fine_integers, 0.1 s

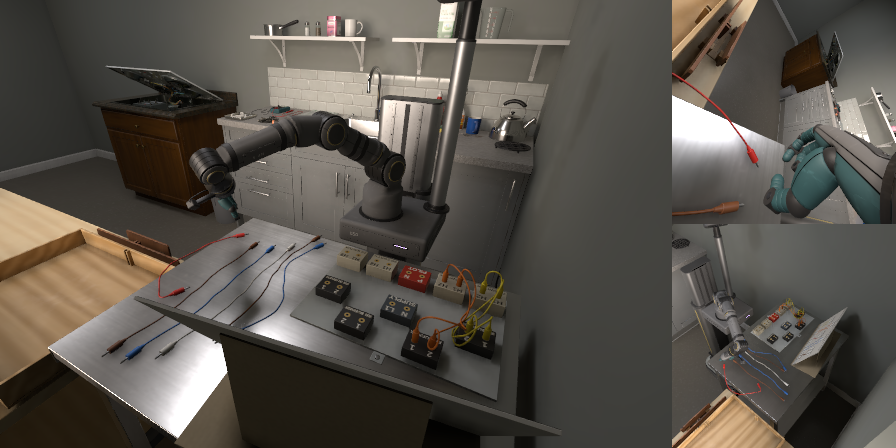R 432 -285 188, -26 24 -93, -60 -80 -4, 11, tips 14 23 90, 15 56 92, 5 36 62. Base. Camera 1022 332 621, -77 -40 -49, -47 88 1
43162,-28533,18784,-27993,9306,4941,1107,1425,2274,9005,1465,5634,9186,519,3649,6209,0,0,0

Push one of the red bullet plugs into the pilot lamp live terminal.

39948,-30231,16019,-26921,9597,7455,1114,1424,2260,9003,1393,5620,9106,518,3651,6221,4,3,-1
